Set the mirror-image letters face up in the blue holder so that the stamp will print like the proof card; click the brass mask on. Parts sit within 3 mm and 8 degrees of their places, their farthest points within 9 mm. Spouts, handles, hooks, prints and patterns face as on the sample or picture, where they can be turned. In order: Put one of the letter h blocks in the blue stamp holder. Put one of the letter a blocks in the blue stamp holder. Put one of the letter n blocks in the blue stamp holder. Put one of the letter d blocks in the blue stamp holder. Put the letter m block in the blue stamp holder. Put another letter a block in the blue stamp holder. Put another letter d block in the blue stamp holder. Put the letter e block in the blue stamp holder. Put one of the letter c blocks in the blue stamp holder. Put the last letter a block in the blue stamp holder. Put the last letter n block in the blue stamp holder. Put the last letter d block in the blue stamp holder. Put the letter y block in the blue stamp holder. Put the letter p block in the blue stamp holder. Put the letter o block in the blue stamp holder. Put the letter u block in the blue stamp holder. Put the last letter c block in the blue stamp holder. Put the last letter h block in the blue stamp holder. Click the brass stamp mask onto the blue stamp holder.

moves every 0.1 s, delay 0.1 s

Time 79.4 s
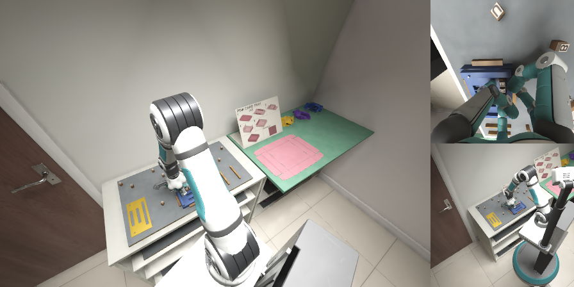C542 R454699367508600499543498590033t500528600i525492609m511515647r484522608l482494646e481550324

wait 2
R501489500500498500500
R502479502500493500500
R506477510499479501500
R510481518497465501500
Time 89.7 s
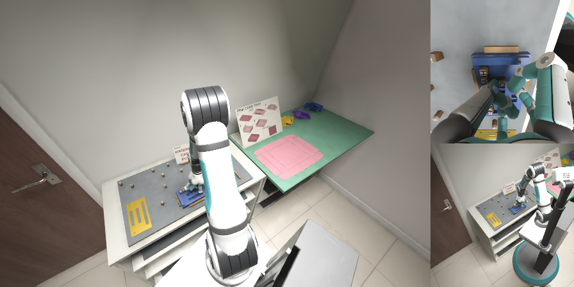C542 R479699373499600498460498408033t500528600i525492609m511514645r484522608l488494645e496547328

Rl493499501
Rl493500500
R501500500l493500500
Rl492500501
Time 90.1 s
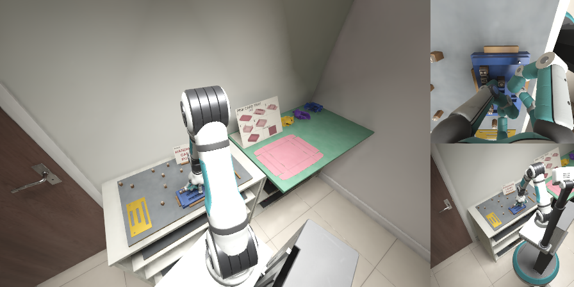C542 R479698373499600498460498408033t500528600i525492609m511514645r484522608l485494645e496547328

Rl493498503
Rl494497504
R500495500l499496503
R500486501l501496502
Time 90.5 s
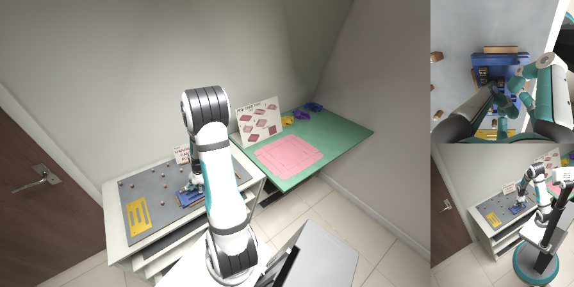C542 R479698373499600498460498408033t500528600i525492609m511514645r484522608l482494646e497546327

R504479509500501500500l504496501
R512476525500502500500m500500501l502501500
R519481542500503499500m500501501l500503500
R522490553500503499500m499501501
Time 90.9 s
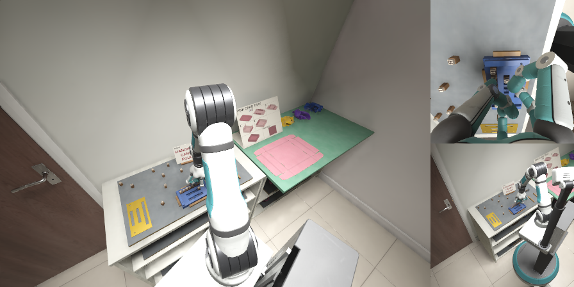C542 R482690381499600499459498409033t500528600i525492609m512514646r484522608l484491647e499544325

R524498558500503500500l499502500
R525500559501503500500
R525499558501503499500
R524499557501503499500
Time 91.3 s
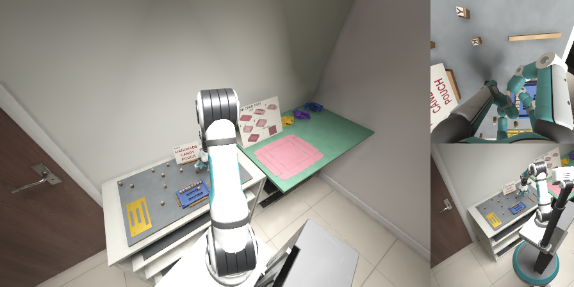C542 R493689409499600498454498411033t500528600i525492609m511515647r484522608l483494647e504554338

R524499558501503500500
R525499558501503500500
R525499558501503499500
R524499558501503499500
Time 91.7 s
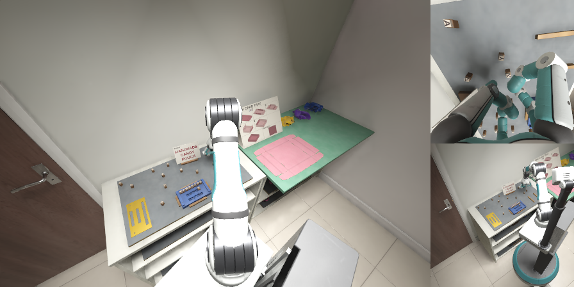C542 R504689434500600498450498413033t500528600i525492609m511515647r484522608l483494647e509567351

R522501555501503500500
R520505549502503500500
R518509543502503500500
R512516530
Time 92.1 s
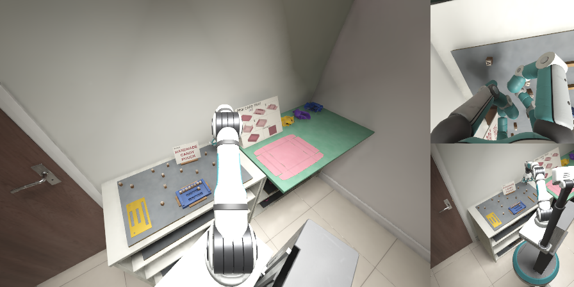C542 R512691455499600499446499416033t500528600i525492609m511515647r484522608l483494647e513588362

R507524517501502499500
R502522507
R500516502
R500507499
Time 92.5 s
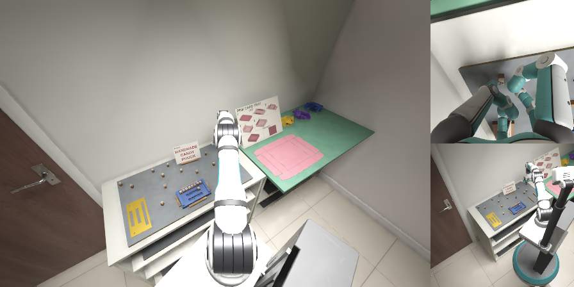C542 R514701460500600499445499417033t500528600i525492609m511515647r484522608l483494647e513599366

hold
hold
hold
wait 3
R499498498
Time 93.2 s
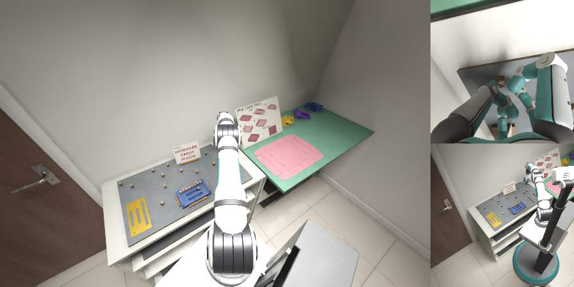C542 R514701460500600500445500417033t500528600i525492609m511515647r484522608l483494647e513599366

hold
hold
R500498499
hold
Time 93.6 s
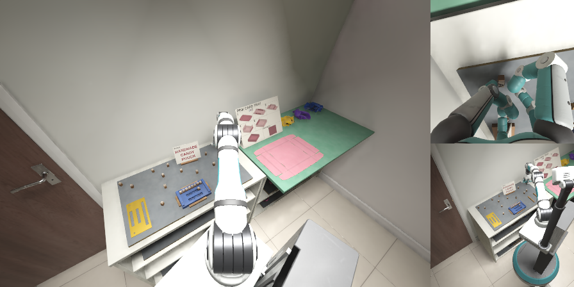C542 R514701460500600500445500417033t500528600i525492609m511515647r484522608l483494647e513599366

hold
R500498500500499500500
R500497500500498500500
R500498500
hold
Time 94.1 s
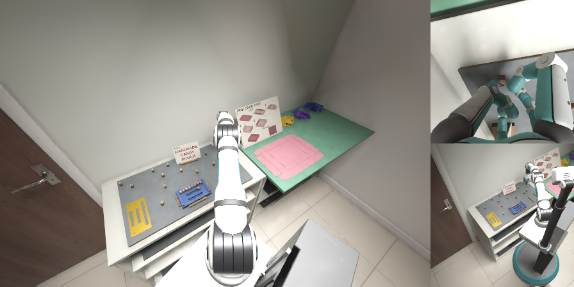C542 R514701460500600500446500416033t500528600i525492609m511515647r484522608l483494647e513600366

hold
hold
hold
Rm495493498l508503498
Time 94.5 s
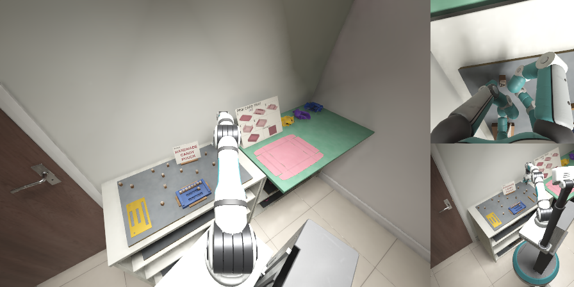C542 R514701461500600499446500416033t500528600i525492609m511515647r484522608l483494647e513600366

hold
Rm495493498l508503497
Rm495492496l509503496
Rm494492495l509504495
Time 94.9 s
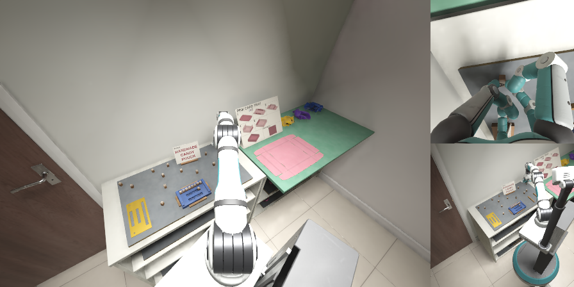C542 R514701461500600499446500416029t500528600i525492609m508510646r484522608l488495646e513600366

hold
Rm493494496l508505496
hold
hold
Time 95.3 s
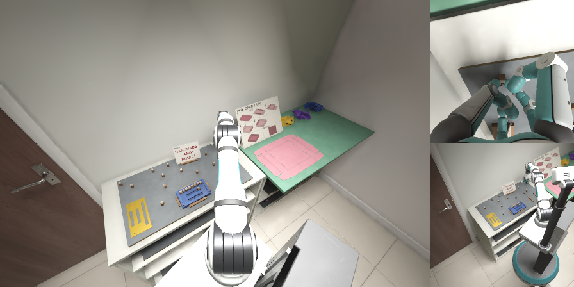C542 R514701461500600499446500416028t500528600i525492609m508508646r484522608l490495646e513600366

R500488498500503500500
R499478497501509500500
R495469489501521500500
R490467478500532500500
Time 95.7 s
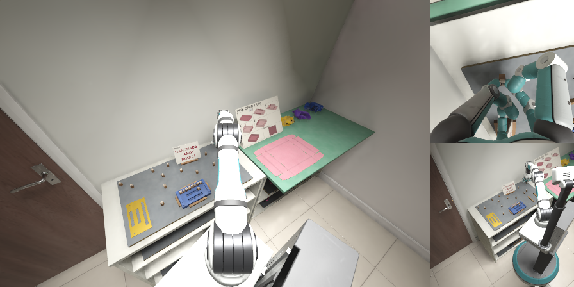C542 R514695460500600500438500421029t500528600i525492609m508508646r484522608l490495646e513592364

R485474466500538500500
R482486456500541500500
R479495451500542501500
R478498450501543501500
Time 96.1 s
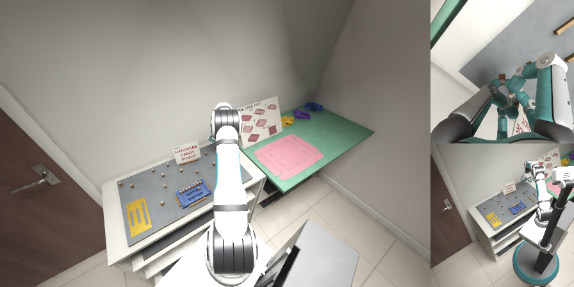C542 R507687445500600500406501467029t500528600i525492609m508508646r484522608l490495646e509572354

R478499449500544500500
R478499449500544500500
R478499449500544501500
R478499449500544501500
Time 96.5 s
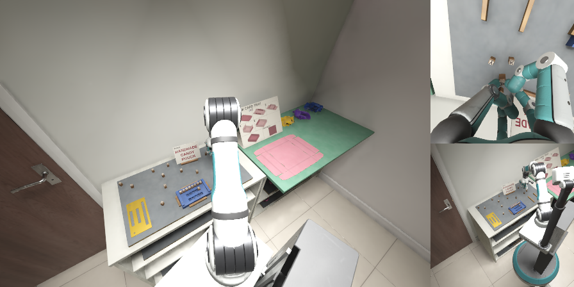C542 R498687424501600502405500530029t500528600i525492609m508508646r484522608l490495646e505558343

R478499449500544501500
R478499449500544501500
R478499450500544501500
R478499450500544501500
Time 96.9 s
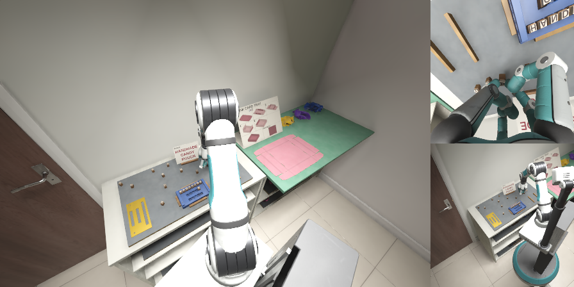C542 R488687402501600502442499582029t500528600i525492609m508508646r484522608l490495646e501548332

R479499450500543502500
R480499452500542502500
R481500455500540501500
R482502458500537501500
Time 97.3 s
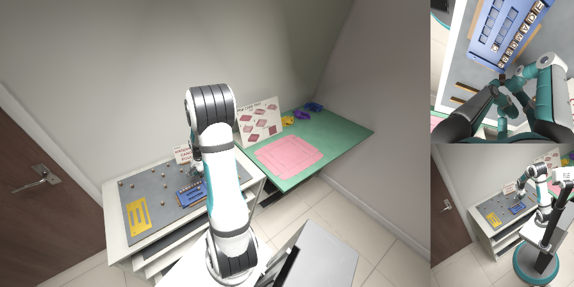C542 R479686382501600503501497600028t500528600i525492609m508508646r484522608l490495646e498542321

R487506469500528501500
R493509482499519501500
R497507492499510501500
hold
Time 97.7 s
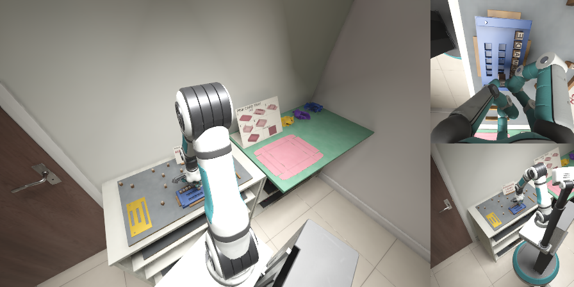C542 R474689371501600502535497593029t500528600i525492609m508508646r484522608l490495646e496541319

hold
hold
hold
hold
hold
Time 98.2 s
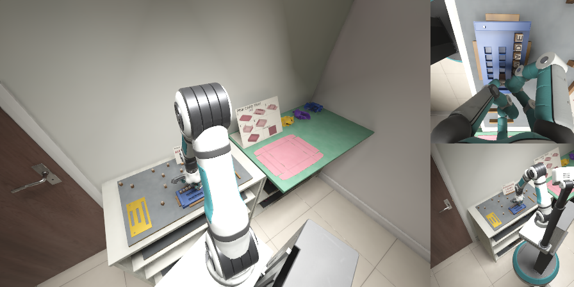C542 R474690371501600502538498592029t500528600i525492609m508508646r484522608l490495646e496542319

hold
hold
R502500500
hold
R501500500
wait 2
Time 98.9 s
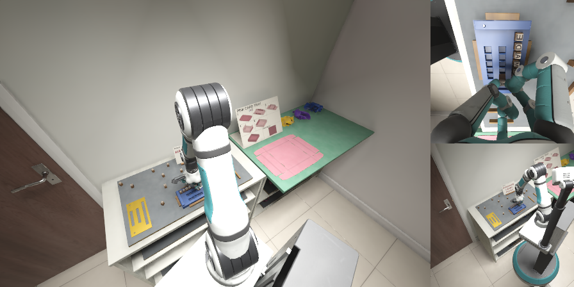C542 R474690371501600502538498592028t500528600i525492609m508508646r484522608l490495646e496542319

hold
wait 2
R501505500500502500500
R501511500499505499500
R501513500
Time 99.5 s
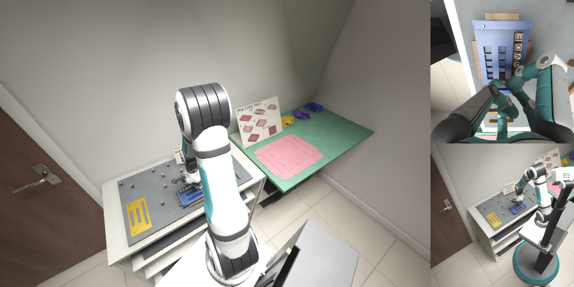C542 R474692371501600502540498592029t500528600i525492609m508508646r484522608l490495646e495543321

R501511500
R501508499
R501506499
R500506499
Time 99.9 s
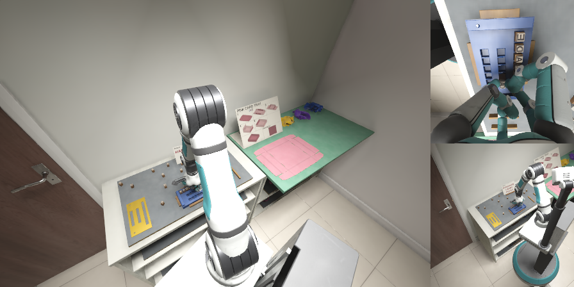C542 R474696371502600501542498591028t500528600i525492609m508508646r484522608l490495646e494545324

R501506500
R501504500
hold
hold
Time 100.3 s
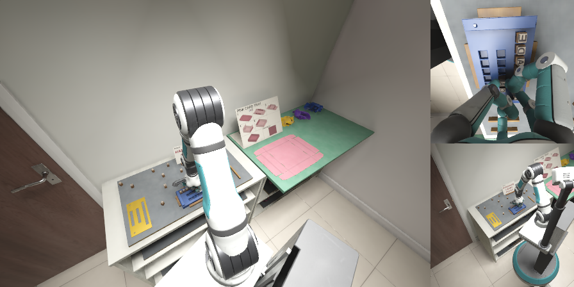C542 R474698371502600501542498591028t500528600i525492609m508508646r484522608l490495646e493546326

hold
hold
Rm504505500l494498500
hold
hold
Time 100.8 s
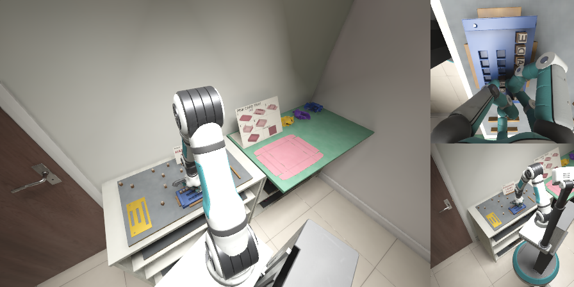C542 R474698371502600501542498591030t500528600i525492609m509510646r484522608l487494646e493546326

Rm504505500l494498500
Rm504506501l498499500
Rm505507502
Rm505508504l501500500
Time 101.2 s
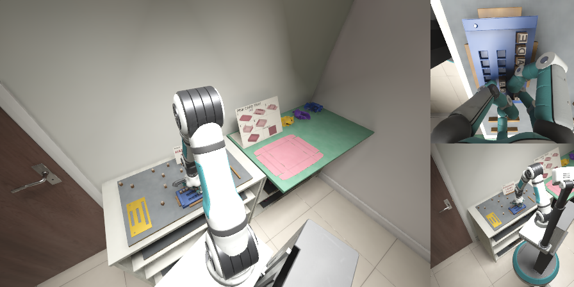C542 R474698371502600501542498591032t500528600i525492609m511513644r484522608l483492646e493546326

hold
Rm503505503
Rm502503503
Rm500501502
Rm500500502
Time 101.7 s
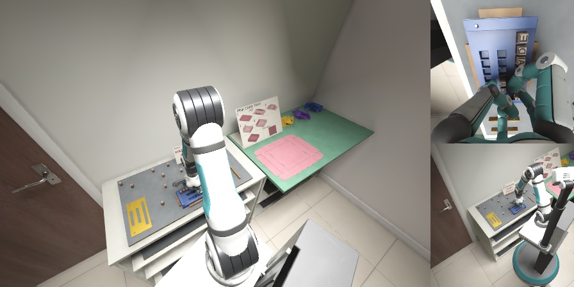C542 R474698371502600501542498591032t500528600i525492609m511512645r484522608l484493646e493546326

R501498500
R501489500m502502503
R501479501m503503502
R506467509m501502500l500501501
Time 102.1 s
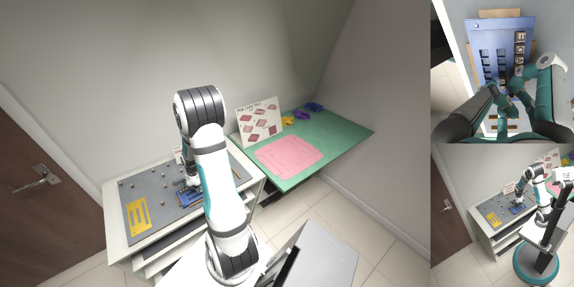C542 R474694371502600501542498591033t500528600i525492609m512514648r484522608l484493646e495544322

R513462519m499501499l499501501
R522472535499498501500
R529486548498494501500l499501500
R533496554498487502500
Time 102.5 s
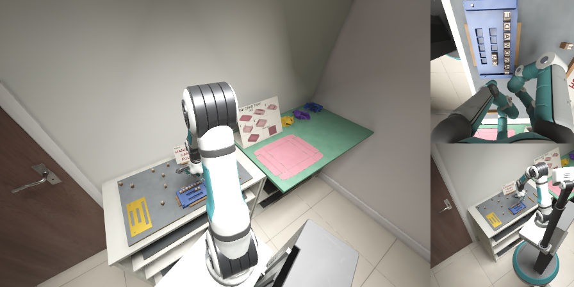C542 R481683382501600500540499592033t500528600i525492609m511515647r484522608l483493647e499541320

R532499555498480503500
R526500556498477504500
R517500558498476504500
R507500560498476504500
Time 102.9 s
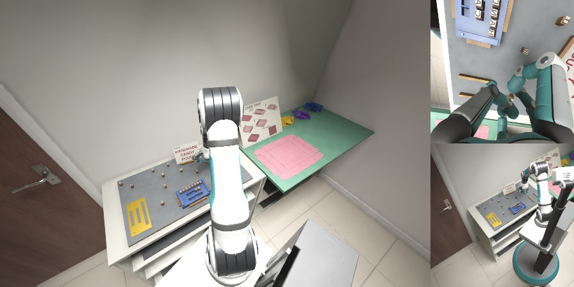C542 R493682409495600495508505600033t500528600i525492609m511515647r484522608l482494647e505552337

R499499560499476505500
R493500558500477505500
R490501556500478505500
R489512550500478506500
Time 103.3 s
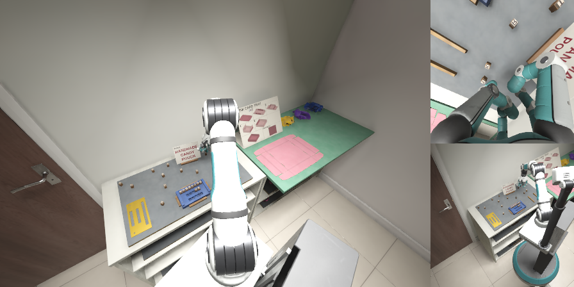C542 R490683434490599490473507596033t500528600i525492609m511515647r484522608l482494647e505569353

R488526542501478506500
R489534525501482505500
R492534507501487504500
R495526498501492503500
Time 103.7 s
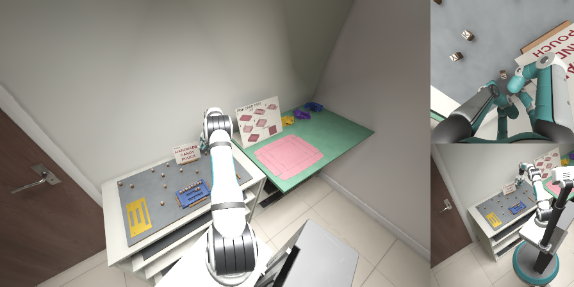C542 R486696445486598486448505585033t500528600i525492609m511515647r484522608l482494647e504590362

R497516496
R498508498
hold
hold
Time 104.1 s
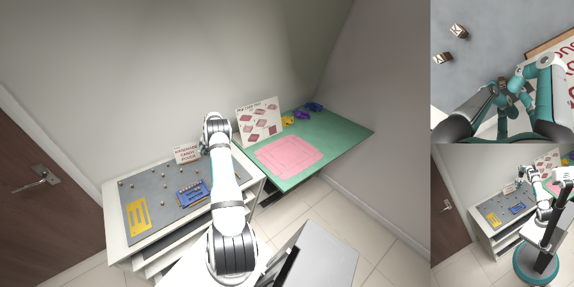C542 R485701445485598486446504584033t500528600i525492609m511515647r484522608l482494647e504592364

hold
hold
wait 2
R500498498
hold
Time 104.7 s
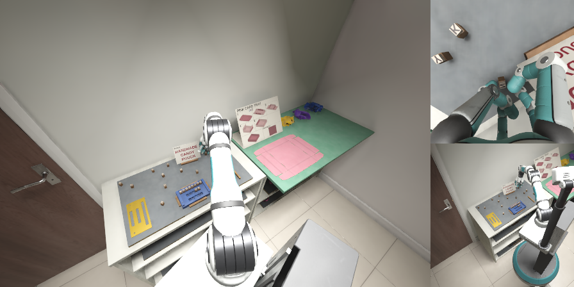C542 R485701445485598486446503584033t500528600i525492609m511515647r484522608l482494647e504592364

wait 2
Rm495494498l506502499
Rm495493497l507503498
Rm495493497l508503498
Rm494493497l508503497
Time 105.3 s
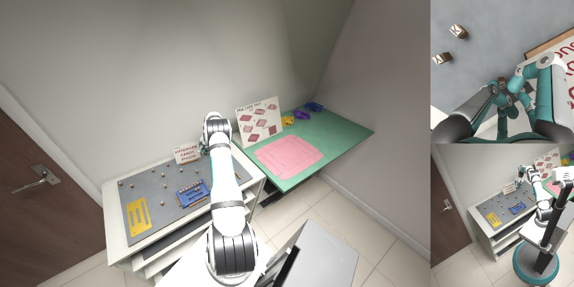C542 R485701445485598486446503584029t500528600i525492609m508510646r484522608l486495646e504592363

Rm494493497l508503497
Rl509504496
hold
Rm494495496
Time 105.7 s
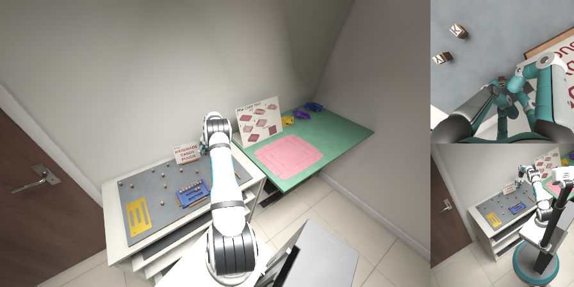C542 R485701445485598487446503584029t500528600i525492609m508509647r484522608l488495647e504592364

hold
Rl507505496
hold
hold
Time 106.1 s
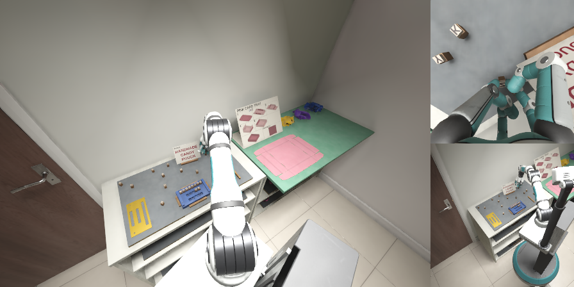C542 R485701445485598487446503584029t500528600i525492609m508509647r484522608l489495647e504592364

R501489500500502500500
R503476500500504500500
R505460498500509499500
R505453490500514499500
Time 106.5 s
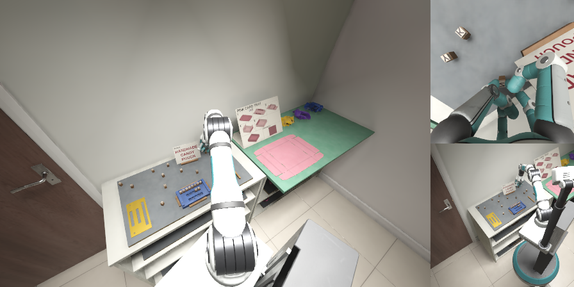C542 R486695445485598487449504586029t500528600i525492609m508509646r484522608l489495647e504589362

R500461474500517499500
R495475458499517499500
R490487447499517500500
R489494440499518500500
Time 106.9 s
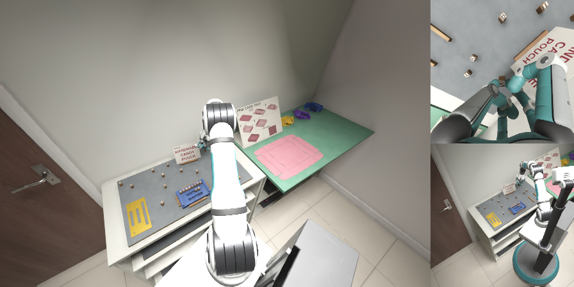C542 R484681430483598491475504597029t500528600i525492609m508509646r484522608l489495647e505565349

R488498436499519500500
R487499435498519500500
R488499435498519500500
R488500435498520500500
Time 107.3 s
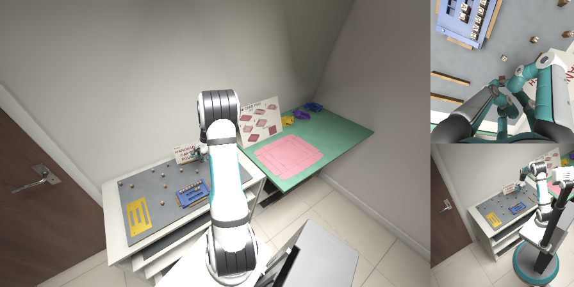C542 R480680407482598495500506600029t500528600i525492609m508509646r484522608l489495647e504552337

R488500436498520500500
R488500436498519501500
R488506441498518501500
R488514449498517501500
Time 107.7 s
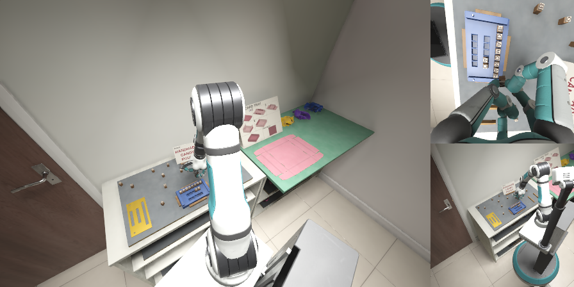C542 R475681380480598499529507595029t500528600i525492609m508509646r484522608l489496647e503541320

R490519466498513501500
R493521485498509501500
R497516497
hold
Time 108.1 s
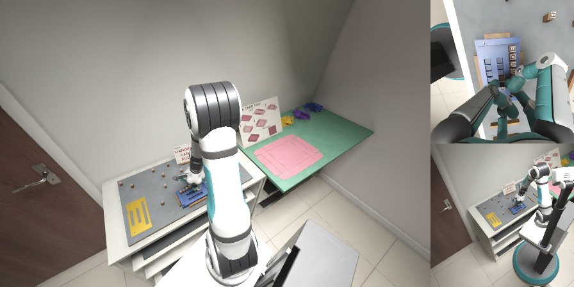C542 R471689368479598500545510589029t500528600i525492609m508509646r484522608l489496647e501540317

R501500500500500500500
hold
hold
hold
hold
